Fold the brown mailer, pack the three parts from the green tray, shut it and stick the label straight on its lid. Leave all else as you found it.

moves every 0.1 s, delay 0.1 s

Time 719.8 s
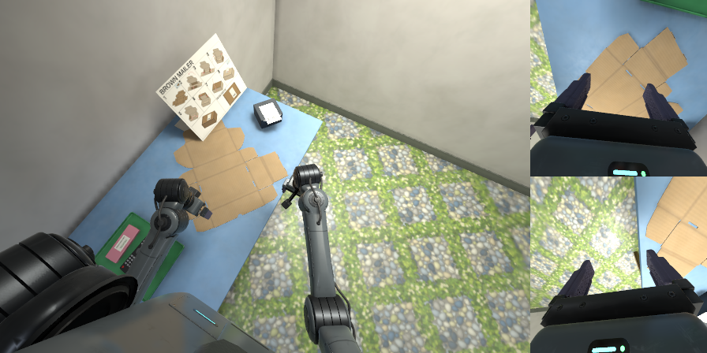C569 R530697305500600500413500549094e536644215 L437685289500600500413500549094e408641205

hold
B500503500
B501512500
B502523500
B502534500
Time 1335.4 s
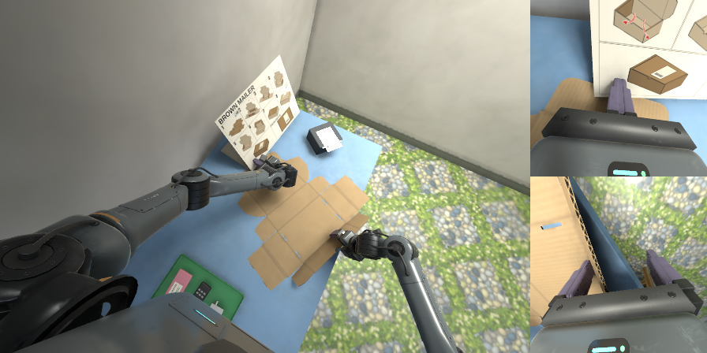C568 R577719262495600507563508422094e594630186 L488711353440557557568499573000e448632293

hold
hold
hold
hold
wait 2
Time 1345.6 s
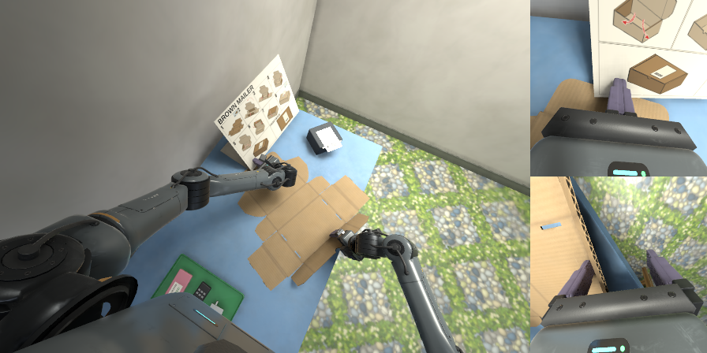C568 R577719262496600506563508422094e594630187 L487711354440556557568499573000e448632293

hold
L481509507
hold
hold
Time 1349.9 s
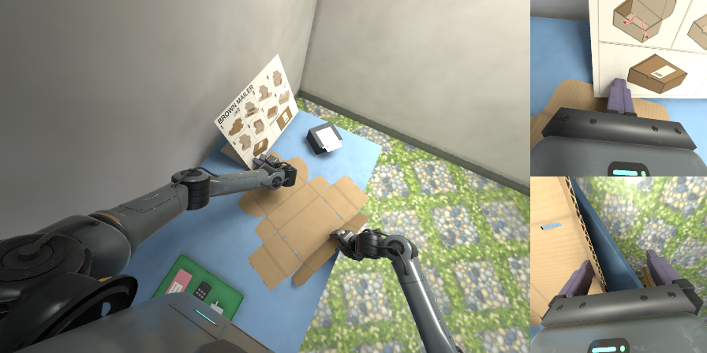C568 R577719262495600506563508422094e594630186 L487711354440556557568499573000e448632294

hold
L477509510
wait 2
L477509511
hold
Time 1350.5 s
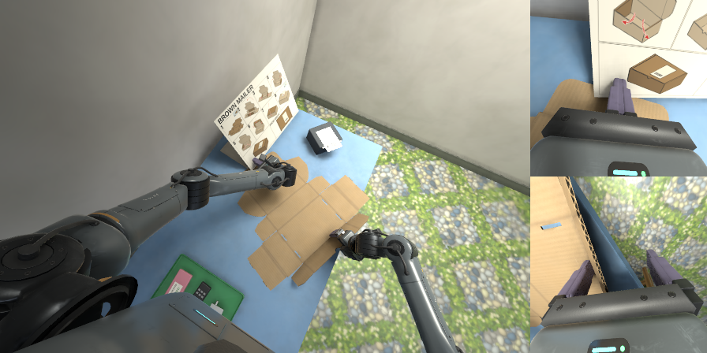C568 R577719262495600506563508422094e594630186 L487711354440556557568499573000e448632294

hold
hold
hold
hold
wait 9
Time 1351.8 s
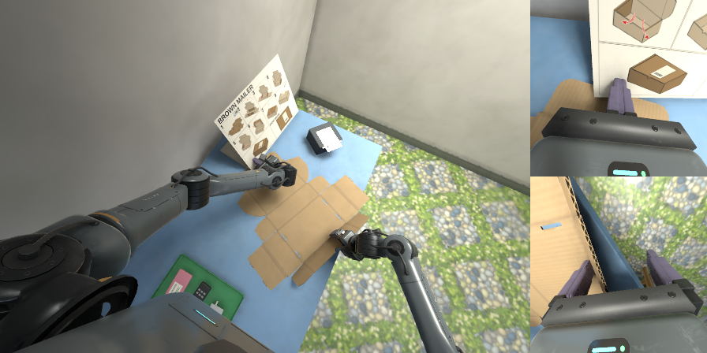C568 R577719262495600506563508422094e594630187 L487711354440556557568499573000e448632294

hold
hold
hold
hold
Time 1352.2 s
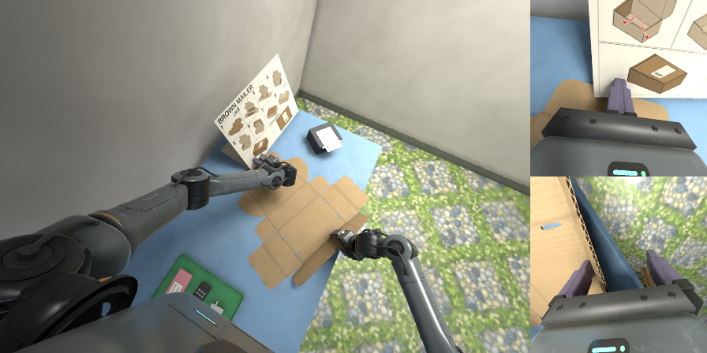C568 R577719262495600506563508422094e594630187 L487711354440556557568499573000e448632294

L477509510
hold
hold
hold
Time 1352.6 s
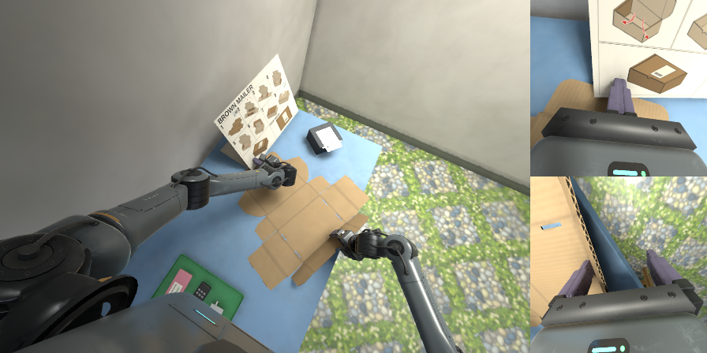C568 R577719262495600506563508422094e594630187 L487711354440556557568499573000e448632294

hold
hold
R514513478
hold
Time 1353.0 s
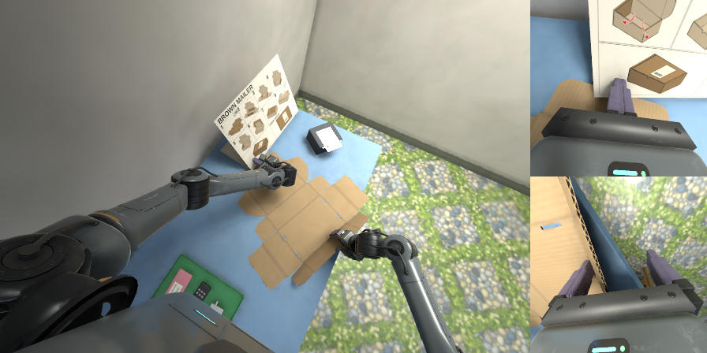C568 R577719262495600506563508422094e594630187 L487711354440556557568499573000e448632294

hold
hold
hold
hold
hold
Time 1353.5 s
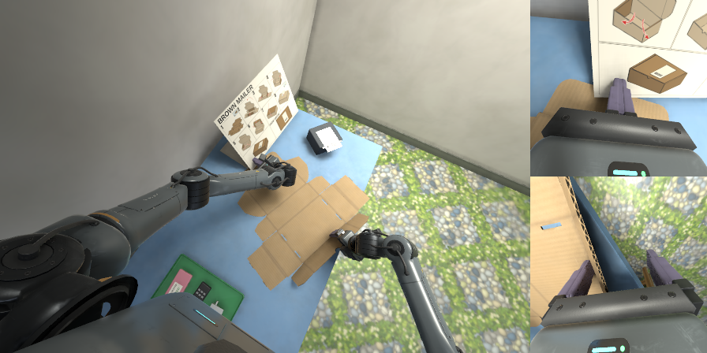C568 R577719262495600506562508422094e594630186 L487711354440556557568499573000e448632294

hold
hold
hold
hold
hold
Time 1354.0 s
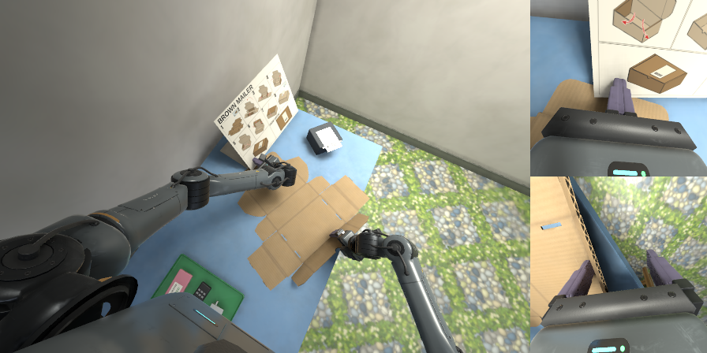C568 R577719262495600506562508422094e594630186 L487711354440556557568499573000e448632294

hold
hold
hold
hold
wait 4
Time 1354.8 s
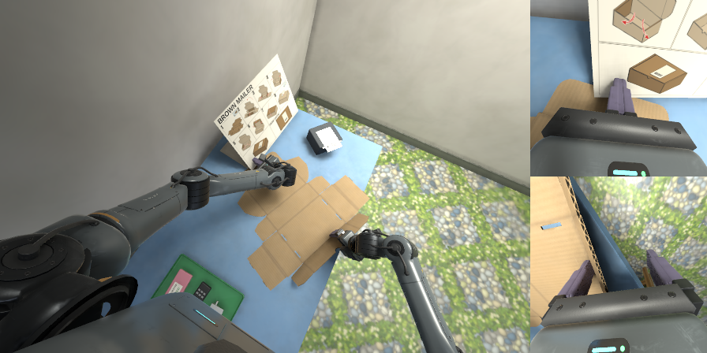C568 R577719262495600506562508422094e594630186 L487711354440556557568499573000e448632294

hold
hold
hold
hold
hold
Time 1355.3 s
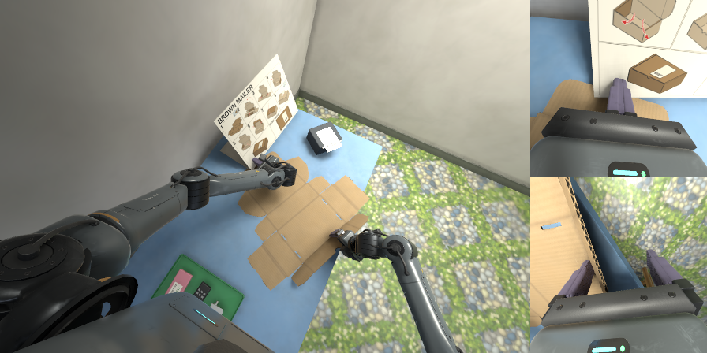C568 R577719262496600506562508422094e594630186 L487711354440556557568499573000e448632294

hold
hold
hold
hold
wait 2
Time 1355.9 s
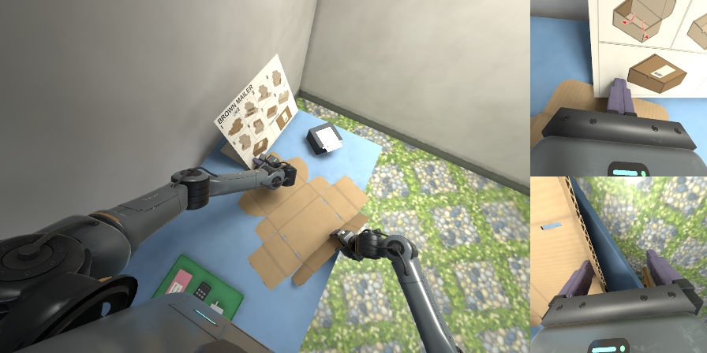C568 R577719262495600506562508422094e594630186 L487711354440556557568499573000e448632294

hold
hold
hold
hold
hold
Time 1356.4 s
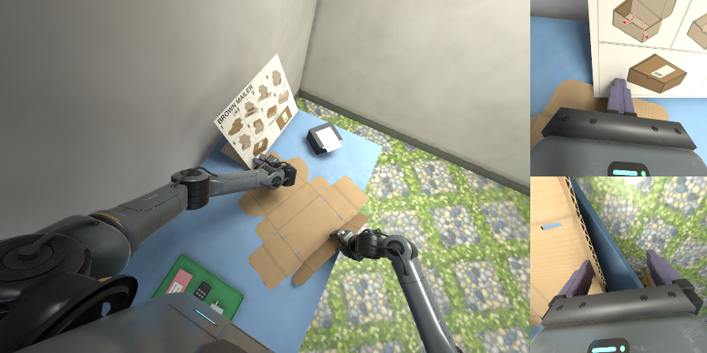C568 R577719262495600506562508422094e594630186 L487711354440556557568499573000e448632294

hold
hold
hold
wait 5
L477509509
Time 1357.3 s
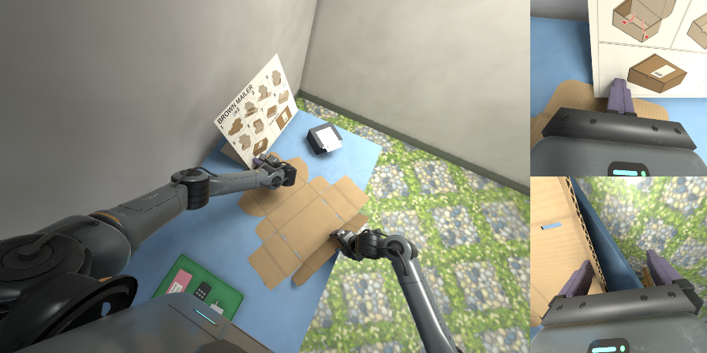C568 R577719262496600507562508422094e594630186 L487711354440556557569499573000e448632294

hold
hold
hold
hold
